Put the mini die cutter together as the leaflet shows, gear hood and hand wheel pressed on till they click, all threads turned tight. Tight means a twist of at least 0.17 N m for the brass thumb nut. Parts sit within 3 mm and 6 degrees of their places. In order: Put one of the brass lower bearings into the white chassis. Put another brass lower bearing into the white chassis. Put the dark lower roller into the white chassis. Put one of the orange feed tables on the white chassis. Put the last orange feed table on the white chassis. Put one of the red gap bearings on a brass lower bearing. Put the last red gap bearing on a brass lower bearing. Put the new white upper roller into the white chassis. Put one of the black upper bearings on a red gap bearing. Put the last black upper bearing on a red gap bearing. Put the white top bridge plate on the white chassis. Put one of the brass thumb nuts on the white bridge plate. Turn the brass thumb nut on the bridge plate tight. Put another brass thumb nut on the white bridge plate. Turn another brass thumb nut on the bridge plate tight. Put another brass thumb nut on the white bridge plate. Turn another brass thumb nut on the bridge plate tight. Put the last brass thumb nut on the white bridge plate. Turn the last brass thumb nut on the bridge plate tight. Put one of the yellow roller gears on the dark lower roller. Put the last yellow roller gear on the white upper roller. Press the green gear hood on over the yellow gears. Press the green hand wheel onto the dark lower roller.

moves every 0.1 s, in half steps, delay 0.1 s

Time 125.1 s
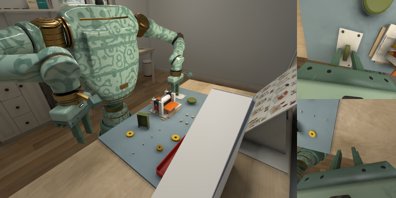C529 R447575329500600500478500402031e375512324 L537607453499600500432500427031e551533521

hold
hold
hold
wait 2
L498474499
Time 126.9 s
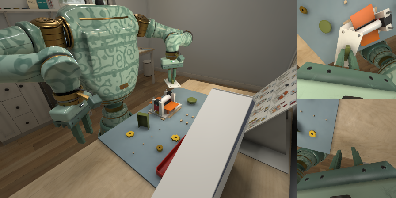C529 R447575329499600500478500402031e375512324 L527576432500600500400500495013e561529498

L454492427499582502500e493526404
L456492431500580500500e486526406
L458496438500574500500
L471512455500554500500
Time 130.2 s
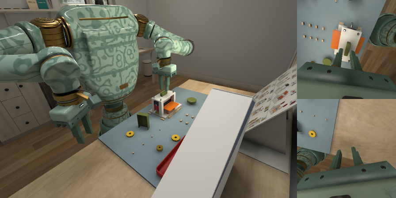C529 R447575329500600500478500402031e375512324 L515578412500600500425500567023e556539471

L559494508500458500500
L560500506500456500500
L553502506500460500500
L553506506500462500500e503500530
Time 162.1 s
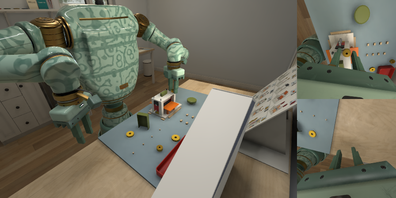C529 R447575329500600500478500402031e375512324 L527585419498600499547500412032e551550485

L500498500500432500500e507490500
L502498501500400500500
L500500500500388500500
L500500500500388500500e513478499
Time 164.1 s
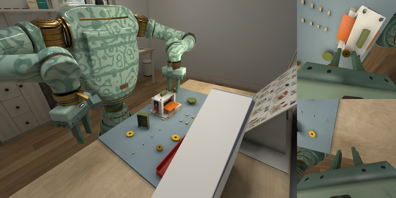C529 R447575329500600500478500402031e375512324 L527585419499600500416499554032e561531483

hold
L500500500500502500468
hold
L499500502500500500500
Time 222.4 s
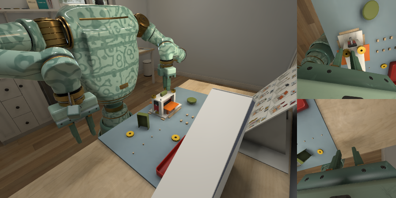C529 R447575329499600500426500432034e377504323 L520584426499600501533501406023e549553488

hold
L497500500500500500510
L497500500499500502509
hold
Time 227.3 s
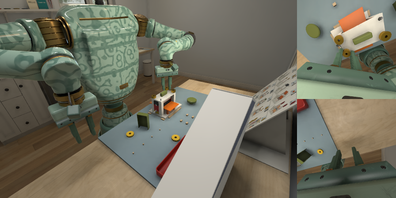C529 R447575330500600500426500432034e377504323 L519584426500600500400500497023e561530486

L500500500500612500500
L500500500500612500500e492522504
L500500500500612500500
L498500499500612500500
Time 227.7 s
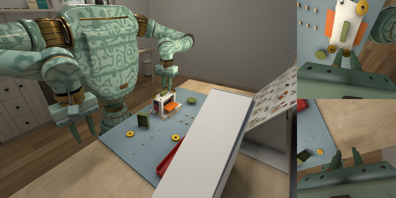C529 R447575330500600500426500432034e377504323 L519584426500600500429500571023e560533486

L498500499502612501500
L498500499502612501500e490520503
L498500499502612501500
L500500500500612500500
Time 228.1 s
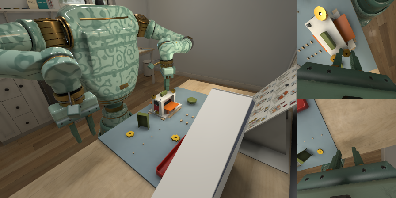C529 R447575330500600500426500432034e377504323 L519584426499600500502500600023e559537487

L500500500500614500500
L498500499502614501500e489524502
L498500499502612501500
L498500499500612500500
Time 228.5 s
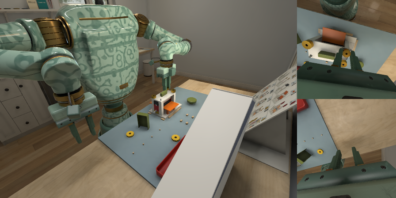C529 R447575330500600500426500432034e377504323 L519584426499600500574501567023e557541488

L497500500500612500500
L497500500499612502500e486526502
L497500500500612503500
L497500500502614501500
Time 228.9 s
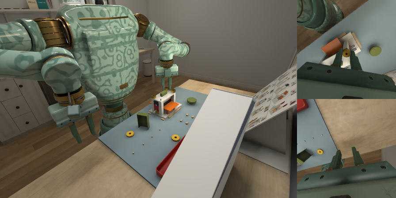C529 R447575330499600500426500432034e377504323 L519584426499600500600501493023e554545488

L497500500502614501500e482526502
L497500500500612503500
L497500500500612503500
L497500500502588501500
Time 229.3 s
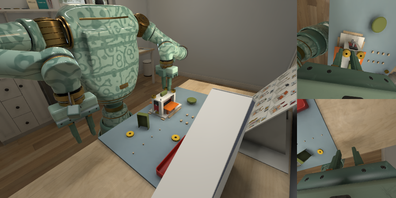C529 R447575330500600500426500432034e377504323 L519584426499600500564501423023e551550488

L497500500502546501500
hold
hold
hold
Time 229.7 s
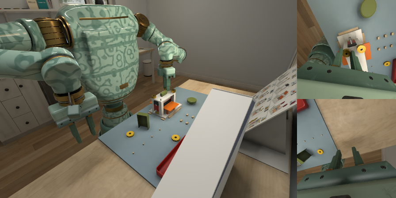C529 R447575330500600500426500432034e377504323 L519584426500600501528501404023e549552488

L497500500499500502510
L497500500499500502509
hold
L500500500
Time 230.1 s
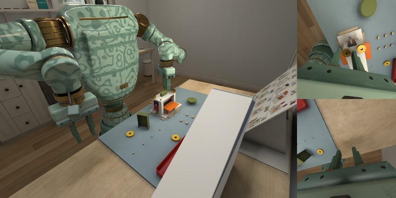C529 R447575330500600500426500432034e377504323 L519584426499600500528500404032e549552488

L500500500502474501500e502498497
L500500500500430500500
L500498500500398500500
L502498501500388500500e517474500
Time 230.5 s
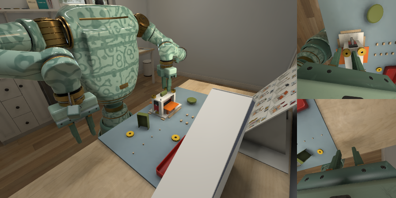C529 R447575330500600500426500432034e377504323 L519585426499600500557501418032e550551488

L500498503500386500500
L499500502500386500500
L500500500500386500500e514478498
L500500500501386498500
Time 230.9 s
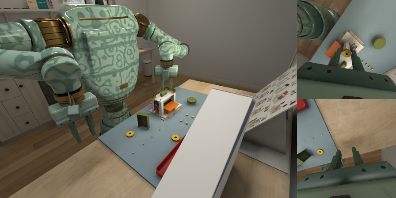C529 R447575330500600500426500432034e377504323 L519585426498600500599502485032e554546488

L500498500501386498500e511482498
L500498500498386499500
L499498502498386499500
L499500502500386500500
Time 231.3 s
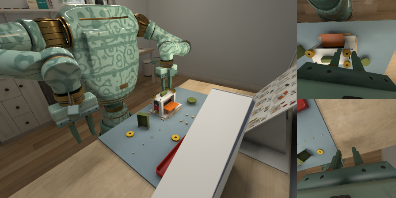C529 R447575330500600500426500432034e377504323 L519585426499600500578501563032e556542488

L500500500500386500500e510484497
L500498500500386500500
L500498500500386500500
L500498500500386500500
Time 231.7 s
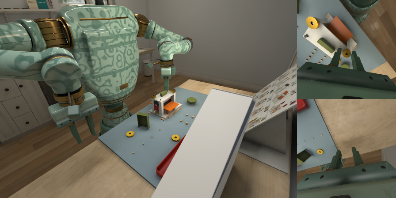C529 R447575330499600500426500432034e377504323 L519584426499600500507500600032e558538487

L500500500500386500500e504486498
L500498500500386500500
L499500502500386500500
L500500503501386498500
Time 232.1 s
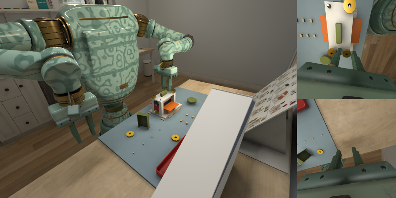C529 R447575330500600500426500432034e377504323 L519584426499600500432499573032e560534486

L499500502500386500500e505488496
L500498500498386499500
L500498500500386500500
L500498500500386500500
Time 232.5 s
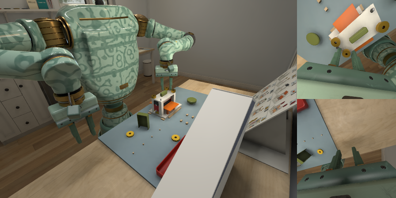C529 R447575330500600500426500432034e377504323 L519584426500600500400500500032e561531486

L499500502500386500500e504488498
L499500502500386500500
L500498500500386500500
L500498500498386499500
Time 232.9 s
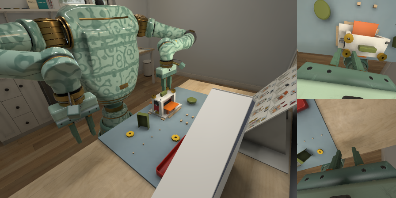C529 R447575330500600500426500432034e377504323 L519585426499600501432500426032e562527485

L499500502498412499500
L499500502500454500500
hold
hold
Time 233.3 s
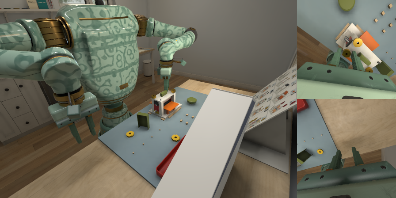C529 R447575330500600500426500432034e377504323 L519585426499600501477501403032e563524484

hold
L500498500500502500468
hold
hold
hold
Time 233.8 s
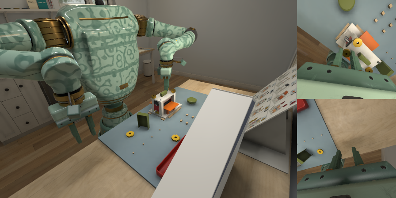C529 R447575330500600500426500432034e377504323 L519584426499600501476501403023e563524484

L500500500500524500500e498510503
L500500500500568500500
L500500500500600500500
L500500500500612500500
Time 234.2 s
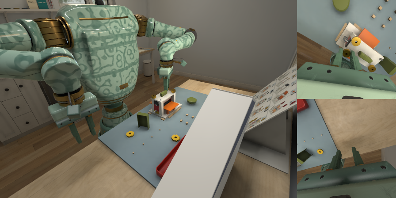C529 R447575330500600500426500432034e377504323 L519584426499600501456500410023e562526484

L500500500500614500500e495518504
L500500500502614501500
L500500500502614501500
L500500500500614500500
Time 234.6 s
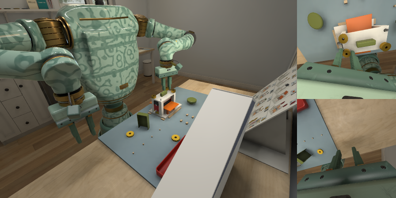C529 R447575330500600500426500432034e377504323 L519584426500600500405500470023e562529485

L500500500500614500500e492520504
L500500500500612500500
L500500500500612500500
L500500500500614500500
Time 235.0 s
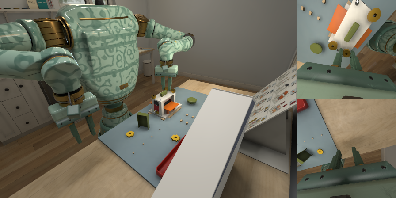C529 R447575330500600500426500432034e377504323 L519585426500600500413500549023e560532486

L500500500502614501500e492520504
L500500500502614501500
L500500500500614500500
L500500500500614500500
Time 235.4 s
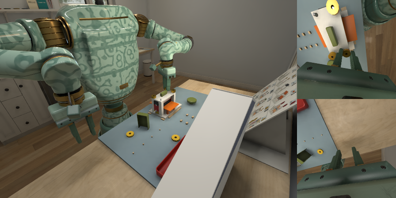C529 R447575330500600500426500432034e377504323 L519585426499600500476500597023e559536487

L500500500500614500500e490520503
L500500500502614501500
L498500499502614501500
L498500499500614500500e489522502
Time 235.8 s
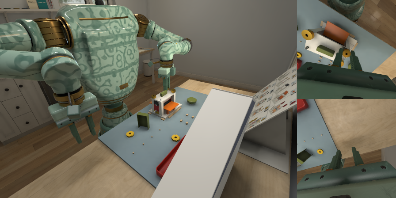C529 R447575330500600500426500432034e377504323 L519585426499600500555501584023e557539488

L498500499500614500500
L498500499500614500500
L498500499500614500500e486524502
L497500500502614501500
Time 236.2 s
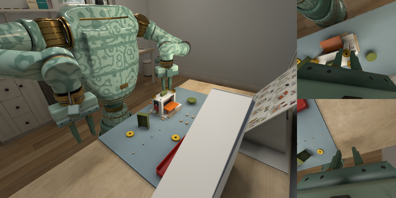C529 R447575330500600500426500432034e377504323 L519585426499600500598501517023e555543488

L497500500502614501500
L497500500502614501500e484526501
L497500500500614503500
L497500500500614503500
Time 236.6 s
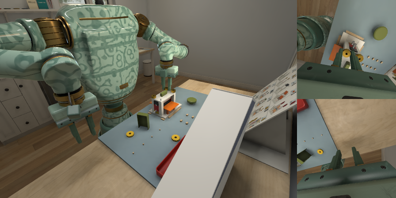C529 R447575330500600500426500432034e377504323 L519585426499600501580501440023e552548488

L497500500500590503500
L497500500502546501500
hold
hold
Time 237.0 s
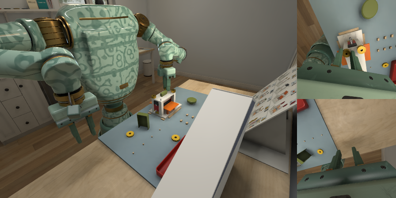C529 R447575330500600500426500432034e377504323 L520585426499600500531501405023e550551488

L497500500500498500510
L497500500500500500509
hold
hold
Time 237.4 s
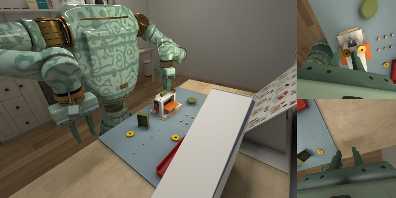C529 R447575330500600500426500432034e377504323 L519585426500600500530500405032e550551488

L502500501502492501500
L500498500500456500500e504496501
L500498500500418500500
L500500500500398500500
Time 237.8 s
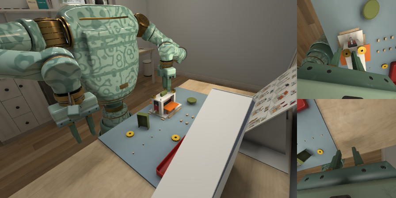C529 R447575330500600500426500432034e377504323 L519585426499600501542501409032e550551488

L502500501500394500500
L499498502498394499500e512482501
L499498502498396499500
L500500500498396499500
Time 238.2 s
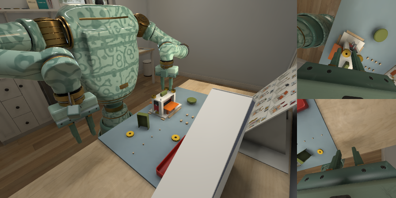C529 R447575330500600500426500432034e377504323 L519585426499600501592501462032e553546488

L500500500500394500500
L500498500500394500500e508484499
L500498500500394500500
L499500502500394500500
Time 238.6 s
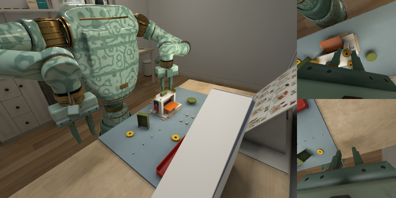C529 R447575330500600500426500432034e377504323 L519585426499600500596501527032e556542488

L500500500498396499500
L500498500498396499500
L499498502500394500500e508486496
L499498502500394500500
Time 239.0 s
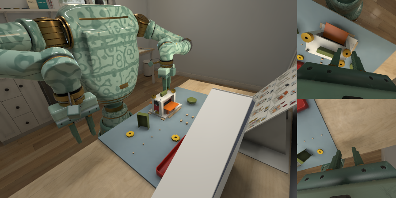C529 R447575330500600500426500432034e377504323 L519585426499600500543501590032e558538487

L500500500500394500500
L501498498500394500500
L500500500500394500500e504488498
L499500502500396500500
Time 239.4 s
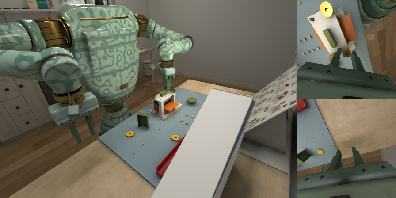C529 R447575330500600500426500432034e377504323 L519585426499600500469500595032e559535486

L499498502500396500500
L499498502500394500500
L500498500500400500500
L500500500500436500500
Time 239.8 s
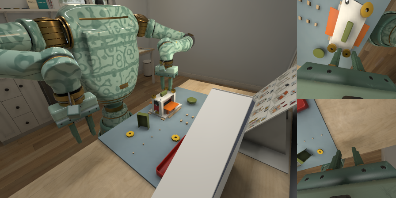C529 R447575330500600500426500432034e377504323 L519585426499600500412499547032e560532486

hold
hold
hold
L499498502500500500468
hold
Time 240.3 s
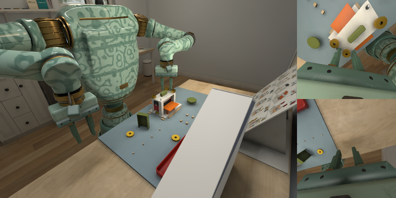C529 R447575330500600500426500432034e377504323 L519585426499600500402499521032e561530485

hold
L500500500
L500500500500524500500e496510502
L500500500500564500500
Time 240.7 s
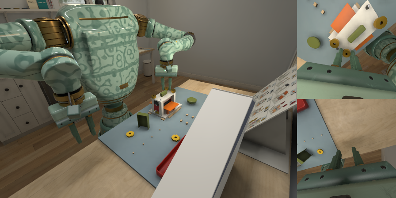C529 R447575330500600500426500432034e377504323 L519585426499600500402499521023e561530486

L500500500500594500500
L500500500500604500500
L500500500500606500500e492520504
L500500500500608500500
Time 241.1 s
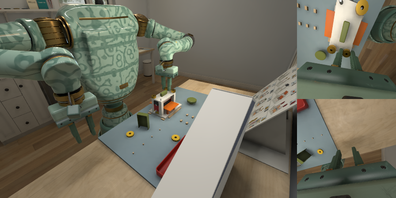C529 R447575330500600500426500432034e377504323 L519585426500600500429500571023e560533486

L500500500500608500500
L500500500500606500500
L500500500502606501500e492518501
L500500500502606501500
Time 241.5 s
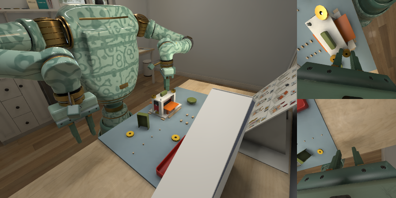C529 R447575330500600500426500432034e377504323 L519585426499600499499501600023e559536487

L500500500500608500500
L500500500500608500500
L500500500500606500500e490522500
L500500500500606500500
